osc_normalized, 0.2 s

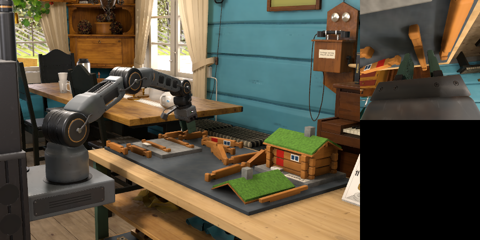R 697 195 61, 26 1 -97, -5 100 0, 34. Base. Camera -503 -1430 487, 57 80 -19, 82 -58 0

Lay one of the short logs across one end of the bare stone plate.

[0.040, -0.001, -0.081, 0.000, 0.000, 0.000, 0.27, 0.000, 0.000, 0.000]
